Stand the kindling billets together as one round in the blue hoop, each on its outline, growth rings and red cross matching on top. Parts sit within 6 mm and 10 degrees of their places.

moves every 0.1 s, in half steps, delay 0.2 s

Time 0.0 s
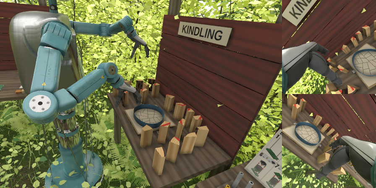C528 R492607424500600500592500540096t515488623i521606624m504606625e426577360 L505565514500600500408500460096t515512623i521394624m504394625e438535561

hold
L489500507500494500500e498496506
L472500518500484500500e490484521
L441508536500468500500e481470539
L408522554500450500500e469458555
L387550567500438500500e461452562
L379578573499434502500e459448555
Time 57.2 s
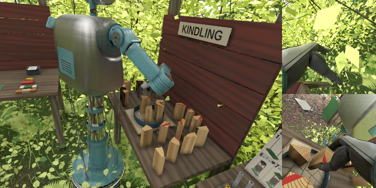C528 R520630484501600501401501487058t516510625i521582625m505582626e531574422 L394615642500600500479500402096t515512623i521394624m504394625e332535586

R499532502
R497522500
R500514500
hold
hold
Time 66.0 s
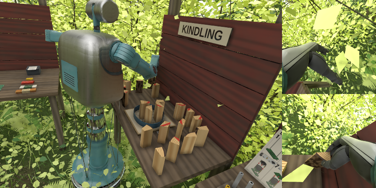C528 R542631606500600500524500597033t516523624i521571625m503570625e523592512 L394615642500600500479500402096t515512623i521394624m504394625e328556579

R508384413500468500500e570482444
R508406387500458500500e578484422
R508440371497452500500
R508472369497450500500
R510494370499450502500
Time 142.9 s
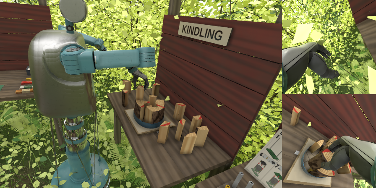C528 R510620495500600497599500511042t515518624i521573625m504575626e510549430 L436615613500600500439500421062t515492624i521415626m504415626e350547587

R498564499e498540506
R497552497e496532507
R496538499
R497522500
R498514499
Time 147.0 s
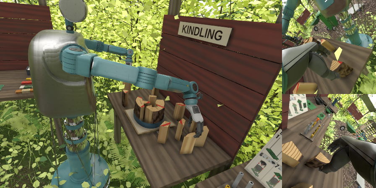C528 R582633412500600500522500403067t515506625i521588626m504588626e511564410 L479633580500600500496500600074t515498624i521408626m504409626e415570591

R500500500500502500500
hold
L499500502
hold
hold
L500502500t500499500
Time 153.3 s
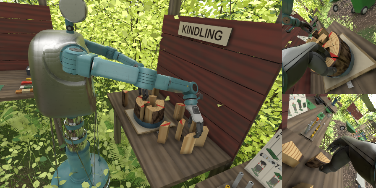C528 R582634413500600500522500402062t515508625i521585626m504585626e511565411 L515638505503600503451499587035t515480624i521430625m504430626e446576565

R500524500t500510500i500488500m500487500 L500480500t500502500i500498500m500498500
R500518500t500510500i500487500m500487500 L500464500t500502500i500498500m500498500
Rt500510500i500487500m500486499 L500458500t500505500i500494500m500493500
Rt500510500m500493499 L500462500t500503500e506474505
Rt500503499i500497499m500498499 L502476501t500501500
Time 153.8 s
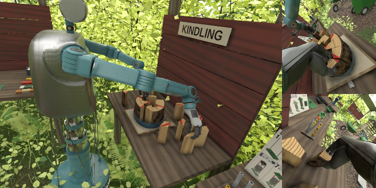C528 R582640412500600500522500403031t515522625i521569626m504567626e510568413 L515633505503600503451499587041t515483624i522427625m503427626e446574566

Rt501511497i499494498m501498498
Rt502518494i499490496m501495497 L500502500499500502500
Rt502520494i499488496m501494497 Lm501501499
Rt502520495i499486496m500492498
R500496500 L499496502
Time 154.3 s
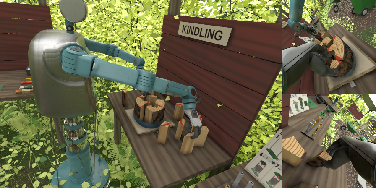C528 R582640412500600500522500403028t515524624i521567626m504566625e510568413 L515629505503600503451499587048t515485624i522422625m503422626e447571567

R500476500 L491484514500494500500
R500448500 L481466529500484500500
R499410502500498500500e509436461 L464444556500472500500
R495380506500494500500 L447432579500462500500
R477374518499480502500 L440448588499456502500
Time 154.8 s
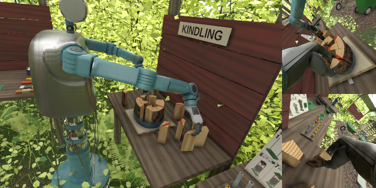C528 R582630413501600500523500403027t515523624i520566626m504565626e511561408 L511622511503600503442499581047t515484624i522422625m504422625e442566574

R463382529500466503500 L439474585499456502500
R447404542502448501500 L437490585499454502500
R431430554502430501500 L431496591499452502500e400486552
R419460565499420502500 L425498596499450502500
R415484570499418502500 L420500595499448502500
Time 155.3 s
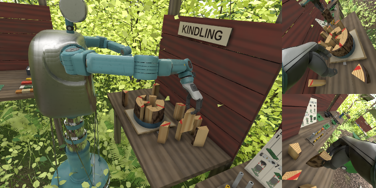C528 R571602421501600500557500418027t515523624i520566626m504565626e508544388 L494615535501600503414500551047t515484624i522422625m504422625e417560592

R415498570500418503500 L419502594499448502500
R417502568500418503500 L419500594499448502500
R417500568502416501500 L415500593500448503500
R417500568502416501500t500520495i500487496 L412500593502450501500
R417502568500418503500 L410500592500450500500
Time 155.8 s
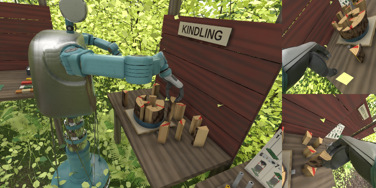C528 R549600439500600499598499479027t515523624i520566626m504565626e502543375 L472615560500600502400500505047t515484624i522422625m504422625e386558598

R417502568500418503500e492500485 L409500590500448500500
R418502570502418501500e495498491 L404500589500448500500
R422502565502420501500e498498499 L403500588500450500500
R435504553502434501500 L401500587499450502500e405476452
R455502538502454501500 L400500586499448502500e412480447
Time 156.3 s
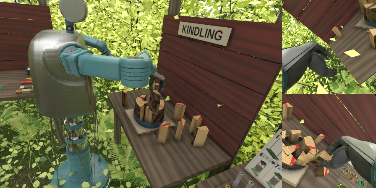C528 R527600457500600499586500551027t514523624i521566626m504565626e500544371 L447615584500600501409500459047t515484624i522422625m504422625e355551590

R474502522500476503500 L397500586500448500500e418484442
R489500509500490503500 L395500585500448500500e433480444
L395500582500450500500e441480446
L397500576500454500500e451484449
L416500560500462500500e465492460
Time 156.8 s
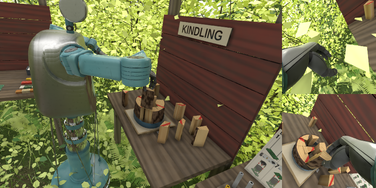C528 R520600462499600500572501569027t514523624i521566626m504565626e500543372 L420614606500600500438500422047t515484624i522422625m504422625e335545575

Rt502520495 L443500541500474500500
L468500523502486501500
L488500508502494501500
L499500502
hold
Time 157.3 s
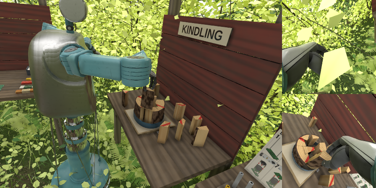C528 R521600462499600500572501569027t514523624i521566626m504565626e500543372 L406614616500600500456500410047t515484624i522422625m504422625e329544569

hold
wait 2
R500502497498502496500
R498508496497504495500
R498516499497504497500
R500524500
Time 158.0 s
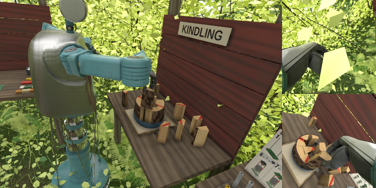C528 R521600462500600499573500569027t514523624i521566626m504565626e500543372 L406614616500600500456500410047t515484624i522422625m504422625e330544569

R500538500
R500548500
R500554503
R500556503
R500558503
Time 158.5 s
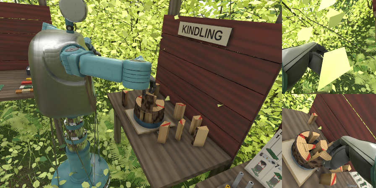C528 R521610462501600498574500567027t514523624i521566626m504565626e502549374 L406614616500600500456500410047t515484624i522422625m504422625e330544569

R500558503t503520495m500492497e507524511
R502558501e507520514
R502556501
R500546500
R500536500
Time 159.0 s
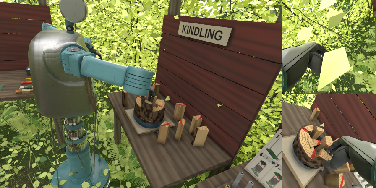C528 R521626462501600498574501567027t515523624i521566626m504565626e504555377 L406614616500600500456500410047t515484624i522422625m504422625e330544569

R500524500
R500514500
R500506500
hold
hold
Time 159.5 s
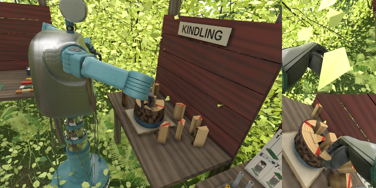C528 R521633462501600498574500567027t516523624i521566626m504565626e504559378 L406614616500600500456500410047t515484624i522422625m504422625e330544569

Rt501510498i500494498m500496498
R500498500t501500500i500499500m500499500
Rt500499500i500501500m500501500
R500496500t500499500i500502500m500502500
R500490500t500499500i500502500m500503500
R500484500t500498500i500503500m500503500
R500484500t499497500i500506500m500508500
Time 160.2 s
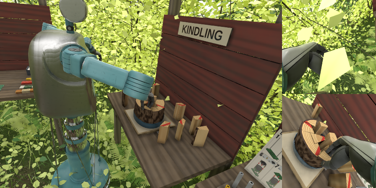C528 R521632462501600498574500567032t516521625i521568626m503566626e504558378 L406614616500600500456500410047t515484624i522422625m504422625e330544569

R500486500t499499500i500505500
R500490500t500501500m501504499
hold
Rt500501500
hold
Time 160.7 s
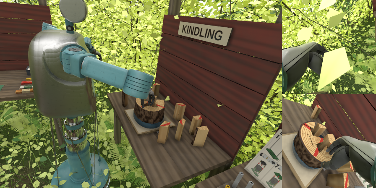C528 R521629462501600498574500567039t515520625i521574626m504573625e504557377 L406614616500600500456500410047t515484624i522422625m504422625e330544569

hold
B501498498
B505490491
B509479481
B513468470
B517459461
B520451454
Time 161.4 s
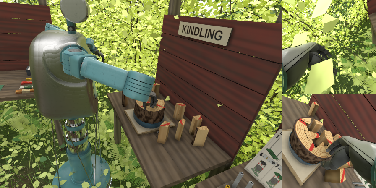C528 R527629450501600498577500563039t515520625i521574626m504573625e505557366 L420615610500600500451500413047t515484624i522422625m504422625e342544566

B522445449
B523441446
B524440444
B524440445
B523443447
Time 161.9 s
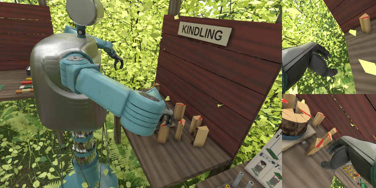C528 R544629402501600498588500547039t515520625i521574626m504573625e506557323 L471614579500600500435500424047t515484624i522422625m504422625e385544552

B520448451
B518455458
B515464466
B511473474
B507484484
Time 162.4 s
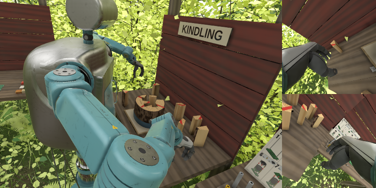C528 R551629359500600498595500532039t515520625i521574626m504573625e501557291 L507614546500600501423500436047t515484624i522422625m504422625e416544536

hold
hold
hold
hold
hold
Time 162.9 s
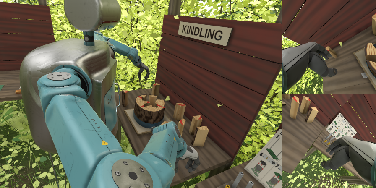C528 R551629350500600497596500528039t515520625i521574626m504573625e499557281 L515615539500600500421500439047t515484624i522422625m504422625e426544529

hold
hold
hold
hold
L513500490t501504500i499496500m500496500
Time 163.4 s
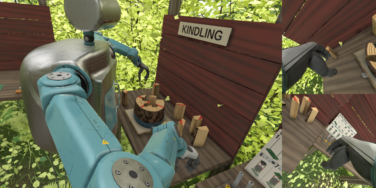C528 R551629350500600498596500528039t515520625i521574626m504573625e499557281 L515614538500600500421500439047t515484624i522422625m504422625e426544529

L531500479t501509500i499491500m500490500
L559500461t500514500i500485500m500485500
L582500446500502500500t500513500i500487500m500487500
L596500435
L603500430500502500500
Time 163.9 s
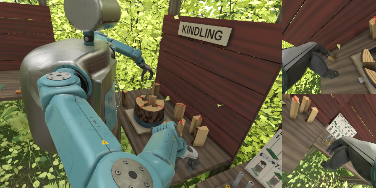C528 R551629350500600497596500528039t515520625i521574626m504573625e499557281 L526614531500600500421500439073t515496624i521409625m504409625e438547534

L607500428
L604500428500502500500
L604502428
L604506428
L604524428500502500500e623524462
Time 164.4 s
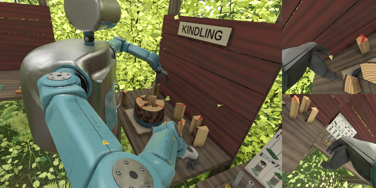C528 R551629350500600497596500528039t515520625i521574626m504573625e499557281 L551615514500600500420500440080t515501624i521406625m504406625e466553537

L604542428e620520450
L602562431
L591574438500502497500
L565564453
L543542471500502497500
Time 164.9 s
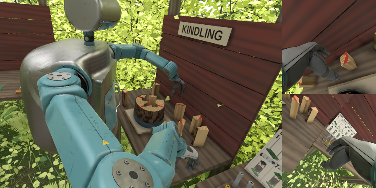C528 R552629350500600497596500528039t515520625i521574626m504573625e499557281 L581627494499600500419499441080t515501624i521406625m504406625e503562522

L520520488
hold
hold
hold
L500500500
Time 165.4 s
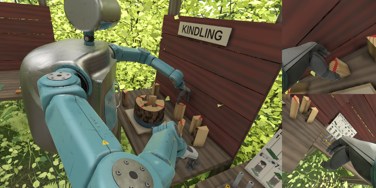C528 R551629350500600498596500528039t515520625i521574626m504573625e499557281 L587633490500600500419500442080t515501624i521406625m504406625e508565517

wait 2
L500508500t500493500i500506500m500506500
L499516502t500488500i500512500m500512500
L500528503t500487500i500513500m500512500
L502536501t500488500i500512500m500512500
L500532500t500489500i500512500m500512500
L498522499t500490500i500512500m500512500
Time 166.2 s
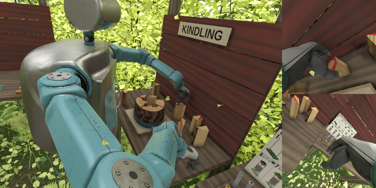C528 R551629350500600498596500528039t515520625i521574626m504573625e499557281 L587637490500600500419500442057t515489624i521418625m504417625e509568516

Lt500491500i500512500m500511500
L500506500t500499500i500501500m500499500
L500504500t501491498i500504498m500499499
Lt502483497i500508498m500501499
Lt502483497i500511498m500504499
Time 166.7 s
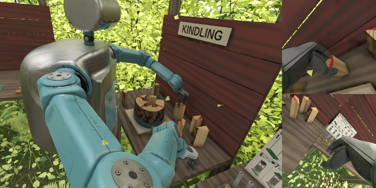C528 R551629350500600498596500528039t515520625i521574626m504573625e499557281 L587640490501600500419500442041t515484625i521427626m504428626e509569515

Lt502482497i499514498m500507499
L500498500i499515497
L500480500
L494454501500506500500i500514497
L482416500500520500500e470456535
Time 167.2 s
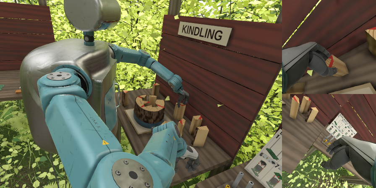C528 R551629350500600498596500528039t515520625i521574626m504573625e499557281 L587640490500600500419500442040t515482624i521427625m504427625e509568516

L464386499499538502500e450442550
L446370499499556502500
L432372498500570500500
L426396498502578501500
L423424498500580503500
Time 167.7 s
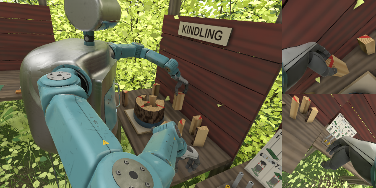C528 R551629350500600498596500528039t515520625i521574626m504573625e499557281 L576611490500600500403500477040t515482624i521427626m504427625e493556529

L424458497499578502500
L424482497497578500500
L425498500499578502500
L425500500499580502500
L426500498499580502500
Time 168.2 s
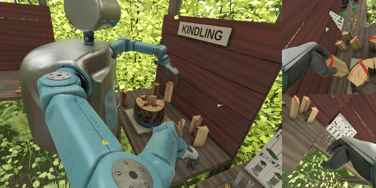C528 R551629350500600498596500528039t515520625i521574626m504573625e499557281 L555601489499600501411499546040t515482624i521427626m504427625e472552536

L426500498499578502500
L427500497499576502500
L432500498497570500500
L449502499499552502500
L469502500499534502500
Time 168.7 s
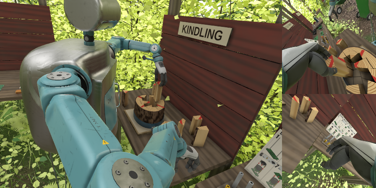C528 R551629350500600498596500528039t515520625i521574626m504573625e499557281 L536601489500600500461500592040t515482624i521427626m504427625e464551537

L486500498499518502500
hold
L500500500
hold
hold
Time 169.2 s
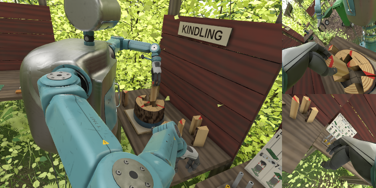C528 R551629350500600498596500528039t515520625i521574626m504573625e499557281 L532601488499600500476500597040t515482624i521427626m504427625e463551537

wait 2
L499500502501498498500
L498504506503494497500
L498506506503492497500
L499510504
L499512502
L500512500
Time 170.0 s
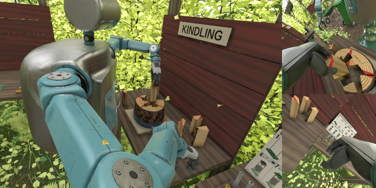C528 R551629350500600498596500528039t515520625i521574626m504573625e499557281 L532602489501600501473499596040t515482624i521427626m504427625e461551537

L500510500
L500510500
L500512500
L500510500
hold
